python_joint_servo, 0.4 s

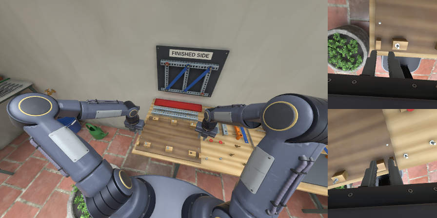R joints -24 35 -18 109 -14 42 33, 434 -151 962, 0 0 -100, -23 -97 0, 21. L joints 47 32 51 117 -56 57 36, 390 263 960, 0 -1 -100, -2 -100 1, 21. Torso joints 580. Base. Camera 50 17 1593, 67 14 -73, 20 -98 0
right.servo_j([-0.417, 0.606, -0.314, 1.897, -0.249, 0.729, 0.576])
right.gripper.move(0.021)
left.servo_j([0.828, 0.562, 0.888, 2.047, -0.980, 0.995, 0.632])
left.gripper.move(0.021)
torso.move(0.580)
base.move(0.000, 0.000, 0.000)

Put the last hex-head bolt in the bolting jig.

right.servo_j([-0.427, 0.595, -0.325, 1.920, -0.249, 0.719, 0.601])
left.servo_j([1.018, 0.522, 0.870, 1.945, -0.923, 0.985, 0.452])
